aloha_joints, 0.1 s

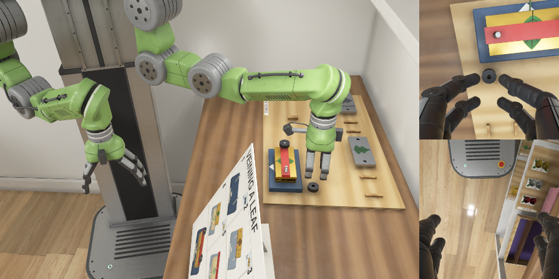R joints -45 -42 90 65 118 150 73, 316 38 92, 0 0 -100, 0 100 0, 126, tips 18 -74 147, 18 74 147, -18 74 147, -18 -74 147. L joints 52 -5 82 28 49 -132 -24, 366 562 84, 0 0 -100, -93 36 0, 24, tips 18 20 147, 18 -20 147, -18 -20 147, -18 20 147. Torso joints 639. Base. Camera 1057 242 755, -79 6 -61, 12 99 -7
[0.905, -0.084, 1.424, 0.488, 0.847, -2.310, -0.423, 0.19, 0.018, 0.020, 0.147, 0.018, -0.020, 0.147, -0.018, -0.020, 0.147, -0.018, 0.020, 0.147, -0.785, -0.726, 1.570, 1.139, 2.060, 2.622, 1.273, 1.00, 0.018, -0.074, 0.147, 0.018, 0.074, 0.147, -0.018, 0.074, 0.147, -0.018, -0.074, 0.147, 0.639, 0.000, 0.000, 0.000]

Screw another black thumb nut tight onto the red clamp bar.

[0.906, -0.091, 1.344, 0.525, 0.791, -2.223, -0.480, 0.19, 0.019, 0.020, 0.147, 0.018, -0.020, 0.147, -0.018, -0.020, 0.147, -0.018, 0.020, 0.147, -0.785, -0.726, 1.570, 1.139, 2.060, 2.622, 1.274, 1.00, 0.018, -0.074, 0.147, 0.018, 0.074, 0.147, -0.018, 0.074, 0.147, -0.018, -0.074, 0.147, 0.639, 0.000, 0.000, 0.000]
